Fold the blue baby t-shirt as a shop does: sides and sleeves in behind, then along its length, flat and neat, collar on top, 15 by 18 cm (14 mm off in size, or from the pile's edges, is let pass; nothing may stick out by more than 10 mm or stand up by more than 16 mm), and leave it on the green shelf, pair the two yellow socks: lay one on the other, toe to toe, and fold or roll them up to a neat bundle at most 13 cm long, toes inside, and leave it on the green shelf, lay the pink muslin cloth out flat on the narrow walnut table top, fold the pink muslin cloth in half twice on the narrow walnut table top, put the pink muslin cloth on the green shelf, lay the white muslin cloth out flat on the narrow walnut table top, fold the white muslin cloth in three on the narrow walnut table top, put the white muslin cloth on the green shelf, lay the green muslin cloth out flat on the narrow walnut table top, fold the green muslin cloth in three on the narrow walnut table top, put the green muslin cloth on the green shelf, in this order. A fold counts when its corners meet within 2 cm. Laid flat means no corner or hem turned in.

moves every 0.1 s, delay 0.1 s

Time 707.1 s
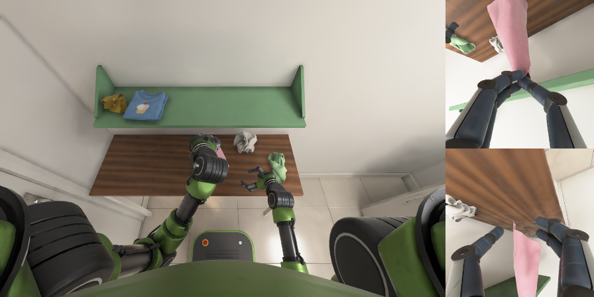C558 R536698324442571541450509414052t500465645i512534647m488534647e560647200 L494637340523568570414480547000t500508646i512498647m488496647e451655243

L500500499502486479500
L499500499500487479500
L499500499500487478500
L499500499499487478500
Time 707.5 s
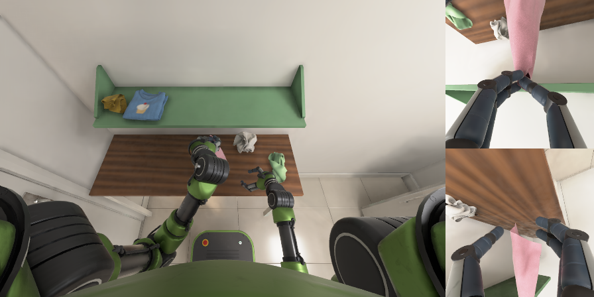C558 R536698324442571541450509414052t500465645i512534647m488534647e559647200 L495637340526561575406501533000t500508646i512498647m488496647e451655242

L499500499499487478500
L499500499499488478500
L499500498500488477500
L500500498500488477500
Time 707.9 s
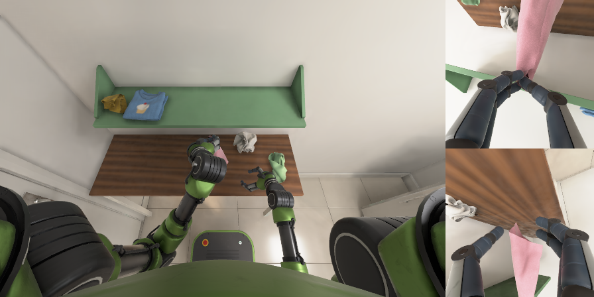C558 R536698324442571541450509414052t500465645i512534647m488534647e560647200 L495637340530555578405524519000t500508646i512498647m488496647e450655242

L499500498499487477500
L499501499499487478500
L499501499498488478500
L500501499498488478500
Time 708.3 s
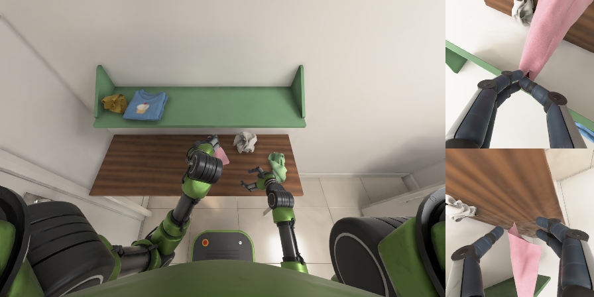C558 R536698324442571541450509414052t500465645i512534647m488534647e560647200 L495637340532547582414550505000t500508646i512498647m488496647e449655241

L500500499496489478500
L500499499495489477500
L499499499494490477500
L499499499493490477500
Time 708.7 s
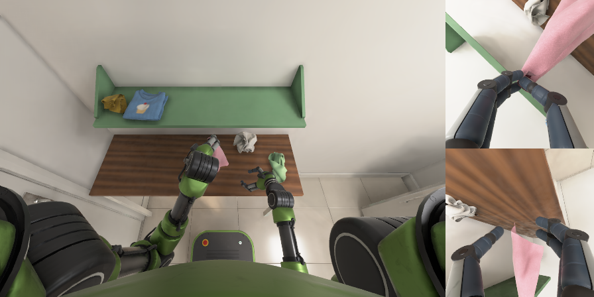C558 R536698324442571541450509414052t500465645i512534647m488534647e560647200 L495637340532543584429570492000t500508646i512498647m488496647e449655241

L499500499493491478500
L500500499492491478500
L500500499493491478500
L500499499493490477500
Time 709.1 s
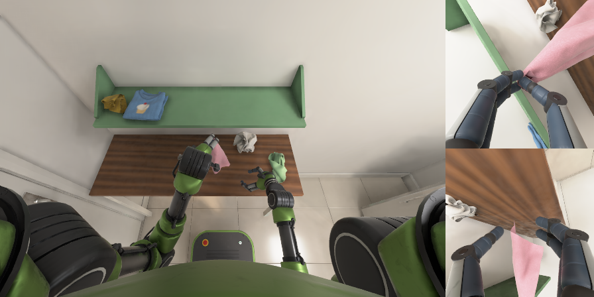C558 R536698324442571541450509414052t500465645i512534647m488534647e560647200 L495637340534542584446582481000t500507646i512498647m488496647e450655242

L499499499493490477500
L499499499492490477500
L499500499492490478500
L500500499491490478500
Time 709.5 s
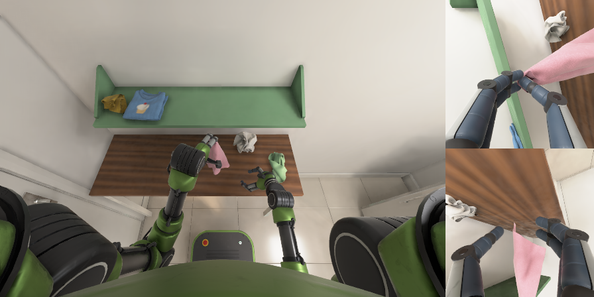C558 R536698324442571541450509414052t500465645i512534647m488534647e560647200 L494637340535540585471591469000t500507646i512498647m488496647e449655241

L500500499490490479500
L500499499489490479500
L500499499489490479500
L500499499489490479500
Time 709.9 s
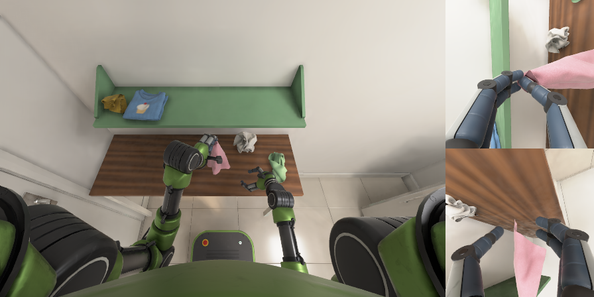C558 R536698324442571541450509414052t500465645i512534647m488534647e560647200 L495637340535542584500590456000t500507646i512498647m488496647e450655242

L500499499489490479500
L499499499489490479500
L499499499489490479500
L499499499489490479500t500475486
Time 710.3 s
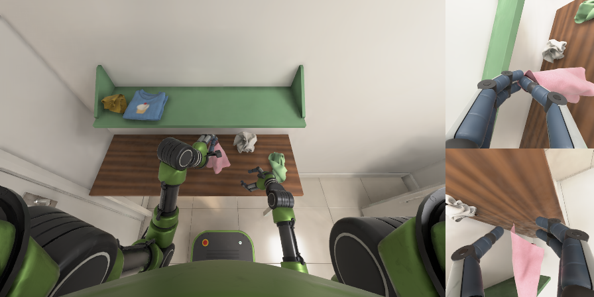C558 R536698324442571541450509414052t500465645i512534647m488534647e560647200 L495637340535544583525581447000t500507646i512498647m488496647e450655242

L500499499489490480500
L500499499488490480500
L500499499487490480500
L500499499486490481500
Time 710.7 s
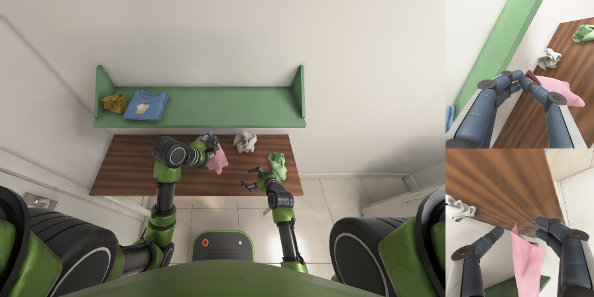C558 R536698324442571541450509414052t500465645i512534647m488534647e560647200 L495637340536547581548565441000t500507646i512498647m488496647e450655242

L500499500485490482500
L500499500484490483500
L499499500484490483500
L500499500484490483500
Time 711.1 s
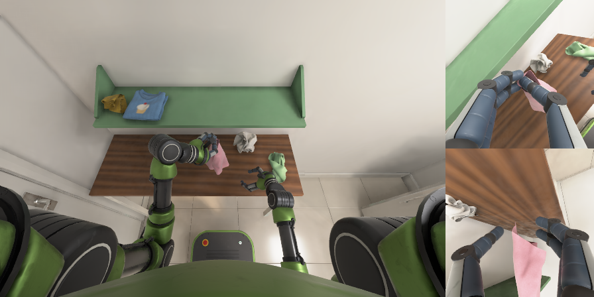C558 R536698324442571541450509414052t500465645i512534647m488534647e560647200 L495637340536553577563547438000t500507646i512497647m488496647e450655244

L499499499484490483500
L500499499484490483500
L499499499484490483500
L499499499484489484500
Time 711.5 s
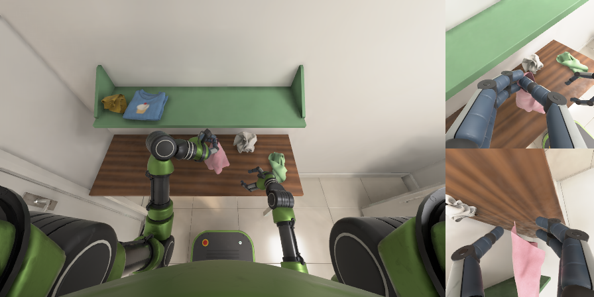C558 R536698324442571541450509414052t500465645i512534647m488534647e560647200 L495637340539560570578519440000t500507646i512497647m488496647e450655246

L498499499483488485500
L498499498483487486500
L497499497483487487500
L496499496483487487500
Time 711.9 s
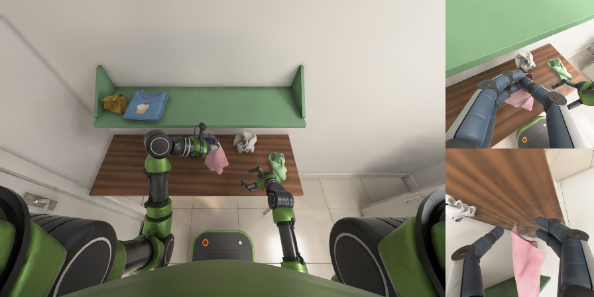C558 R536698324442571541450509414052t500465645i512534647m488534647e560647200 L494637340540565565586499449000t500507646i512497647m488496647e450655246

L496498495484488487500
L496499495485489488500
L496499496487490490500
L497499496490492492500
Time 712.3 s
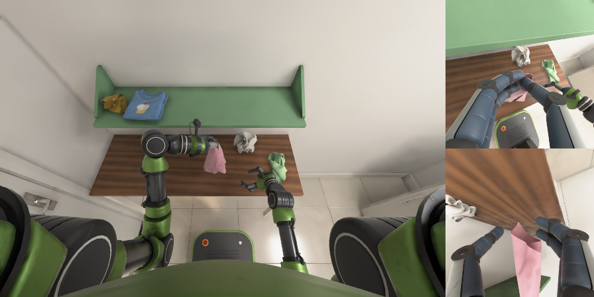C558 R536698324442571541450509414052t500465645i512534647m488534647e560647200 L493637339541571558590479462000t500507646i512497647m488496647e449655246

L498499497492494494500
L498499497495495496500
L499499498497497497500
hold
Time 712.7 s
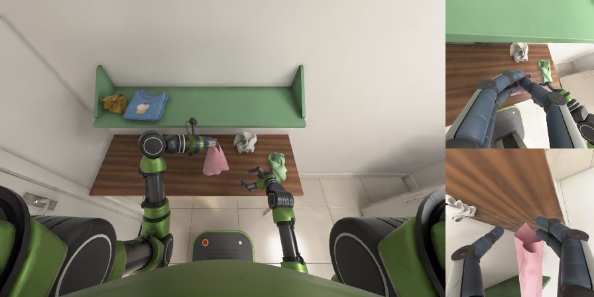C558 R536698324442571541450509414052t500465645i512534647m488534647e560647200 L492637338542573554591470471000t500507646i512497647m488496647e449655245

hold
hold
hold
hold
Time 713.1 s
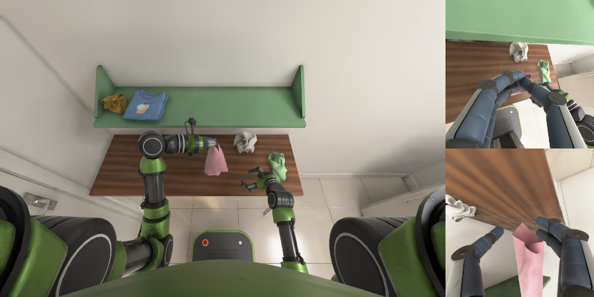C558 R536698324442571541450509414052t500465645i512534647m488534647e560647200 L492637338542573554591468472000t500507646i512497647m488496647e449655245

L500500498
hold
hold
hold
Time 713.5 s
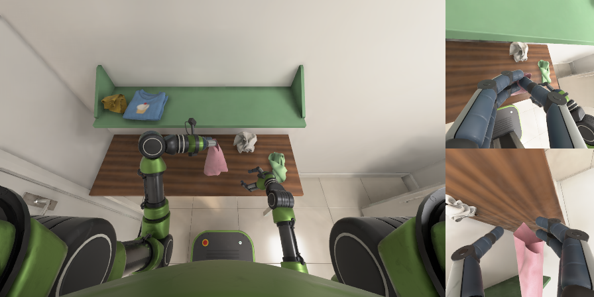C558 R536698324442571541450509414052t500465645i512534647m488534647e560647200 L492637338542573554591468472000t500507646i512497647m488496647e449655245

L500500499
Rt500501500i500499500m500499500
R499496500500500501500
R497491500501499502500
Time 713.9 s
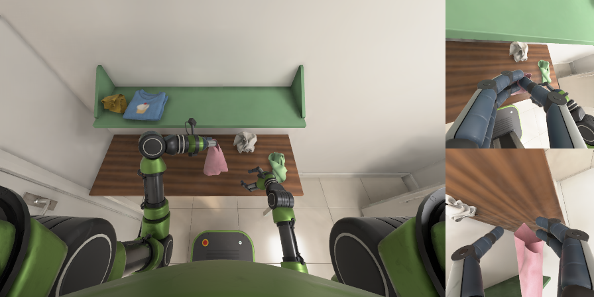C558 R536698324442571541450509414052t500465645i512534647m488534647e560647200 L492637338542573554591468472000t500507646i512497647m488496647e449655245

R494483500501498504500
R490476500501497506500
R486470501502496509500
R481467502502495512500
